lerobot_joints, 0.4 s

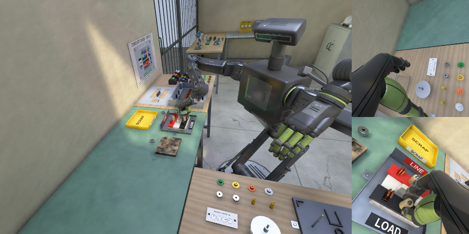R joints 101 51 -110 131 54 -94 119, 423 -228 913, 2 1 -100, 80 -61 1, 11, tips 15 32 125, 24 58 126, 6 57 126, -10 43 56, -22 42 51. L joints 105 85 -53 120 96 -104 35, 337 372 1171, 0 0 -100, -100 0 0, 96, tips 15 12 123, 21 -106 124, 4 -106 125, -13 -107 122, -28 -104 102. Torso joints 382. Base. Camera 739 587 1537, -25 -78 -58, -93 36 -8
{"right_j1.pos": 101.3, "right_j2.pos": 51.3, "right_j3.pos": -110.3, "right_j4.pos": 131.1, "right_j5.pos": 53.9, "right_j6.pos": -93.7, "right_j7.pos": 119.5, "right_grip.pos": 11, "right_thumb_x.pos": 14.7, "right_thumb_y.pos": 31.9, "right_thumb_z.pos": 124.5, "right_index_x.pos": 24.1, "right_index_y.pos": 58.1, "right_index_z.pos": 125.7, "right_middle_x.pos": 6.3, "right_middle_y.pos": 57.3, "right_middle_z.pos": 125.6, "right_ring_x.pos": -10.1, "right_ring_y.pos": 43.1, "right_ring_z.pos": 55.9, "right_little_x.pos": -21.7, "right_little_y.pos": 41.6, "right_little_z.pos": 50.8, "left_j1.pos": 104.9, "left_j2.pos": 84.7, "left_j3.pos": -53.1, "left_j4.pos": 119.8, "left_j5.pos": 95.8, "left_j6.pos": -103.9, "left_j7.pos": 35.2, "left_grip.pos": 100, "left_thumb_x.pos": 15.1, "left_thumb_y.pos": 12.0, "left_thumb_z.pos": 123.1, "left_index_x.pos": 21.1, "left_index_y.pos": -105.7, "left_index_z.pos": 124.2, "left_middle_x.pos": 4.0, "left_middle_y.pos": -106.2, "left_middle_z.pos": 125.3, "left_ring_x.pos": -12.5, "left_ring_y.pos": -106.9, "left_ring_z.pos": 121.5, "left_little_x.pos": -28.1, "left_little_y.pos": -104.4, "left_little_z.pos": 102.2, "t1.pos": 382.0, "forward.pos": 0.0, "left.pos": 0.0, "turn_left.pos": 0.0}

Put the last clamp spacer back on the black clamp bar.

{"right_j1.pos": 99.9, "right_j2.pos": 51.1, "right_j3.pos": -110.9, "right_j4.pos": 130.8, "right_j5.pos": 52.4, "right_j6.pos": -93.1, "right_j7.pos": 120.1, "right_grip.pos": 0, "right_thumb_x.pos": 15.7, "right_thumb_y.pos": 42.1, "right_thumb_z.pos": 121.6, "right_index_x.pos": 22.4, "right_index_y.pos": 50.9, "right_index_z.pos": 123.4, "right_middle_x.pos": 6.2, "right_middle_y.pos": 53.9, "right_middle_z.pos": 124.3, "right_ring_x.pos": -10.3, "right_ring_y.pos": 42.8, "right_ring_z.pos": 55.3, "right_little_x.pos": -21.0, "right_little_y.pos": 41.0, "right_little_z.pos": 51.1, "left_j1.pos": 104.9, "left_j2.pos": 84.7, "left_j3.pos": -53.1, "left_j4.pos": 119.8, "left_j5.pos": 95.8, "left_j6.pos": -103.9, "left_j7.pos": 35.2, "left_grip.pos": 100, "left_thumb_x.pos": 15.1, "left_thumb_y.pos": 12.0, "left_thumb_z.pos": 123.1, "left_index_x.pos": 21.1, "left_index_y.pos": -105.6, "left_index_z.pos": 124.2, "left_middle_x.pos": 4.0, "left_middle_y.pos": -106.2, "left_middle_z.pos": 125.3, "left_ring_x.pos": -12.5, "left_ring_y.pos": -106.9, "left_ring_z.pos": 121.5, "left_little_x.pos": -28.1, "left_little_y.pos": -104.4, "left_little_z.pos": 102.2, "t1.pos": 382.0, "forward.pos": 0.0, "left.pos": 0.0, "turn_left.pos": 0.0}
